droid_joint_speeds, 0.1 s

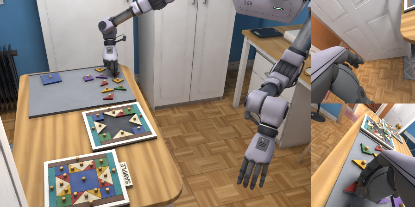R joints -12 63 39 122 -69 -109, 202 -694 36, 0 0 -100, 76 65 0, 4, tips 15 36 125, 21 58 125, 5 53 125, -11 40 62, -27 38 56. L joints 19 -12 81 -12 -64 2, 595 186 104, 0 0 -100, -100 0 0, 96, tips 15 12 123, 26 -105 124, 5 -106 125, -16 -106 122, -40 -102 103. Torso joints 716. Base. Camera 1418 331 894, -70 -44 -56, -54 84 1

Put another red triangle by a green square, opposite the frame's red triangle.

[-0.81, 0.45, 0.63, 0.80, 0.33, 0.12, 1.00, 0.000, 0.000, 0.000, 0.000, 0.000, 0.000, 0.000, 0.000, 0.000, 0.000, 0.000, 0.000, 0.000, 0.000, 0.000, 0.00, 0.00, 0.00, 0.00, 0.00, 0.00, 0.00, 0.000, 0.000, 0.000, 0.000, 0.000, 0.000, 0.000, 0.000, 0.000, 0.000, 0.000, 0.000, 0.000, 0.000, 0.000, 0.000, 0.000, 0.000, 0.00]
